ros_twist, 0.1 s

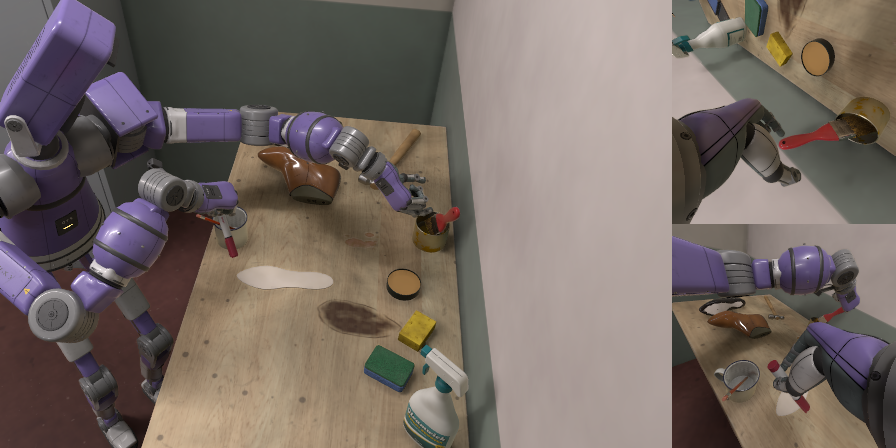R 318 236 205, -26 20 -94, 40 91 9, 4, tips 15 33 125, 15 60 127, 7 44 65, -10 42 57. L 630 588 221, 40 86 -33, -73 51 45, 39, tips 15 -10 125, 15 -83 126, 7 -43 74, -10 -40 66. Camera 1106 -321 1146, -44 54 -72, 75 66 5

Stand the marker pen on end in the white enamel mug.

right_twist: {linear: {x: -0.044, y: 0.056, z: 0.012}, angular: {x: 0.21, y: 0.64, z: 0.01}}
right_gripper: {position: 0.000}
right_thumb: {thumb_x: 0.000, thumb_y: 0.000, thumb_z: 0.000}
right_index: {index_x: 0.000, index_y: 0.000, index_z: 0.000}
right_middle: {middle_x: 0.000, middle_y: 0.000, middle_z: 0.000}
right_ring: {ring_x: 0.000, ring_y: 0.000, ring_z: 0.000}
left_twist: {linear: {x: 0.000, y: 0.000, z: 0.000}, angular: {x: 0.00, y: 0.00, z: 0.00}}
left_gripper: {position: 0.039}
left_thumb: {thumb_x: 0.000, thumb_y: 0.000, thumb_z: 0.000}
left_index: {index_x: 0.000, index_y: 0.000, index_z: 0.000}
left_middle: {middle_x: 0.000, middle_y: 0.000, middle_z: 0.000}
left_ring: {ring_x: 0.000, ring_y: 0.000, ring_z: 0.000}
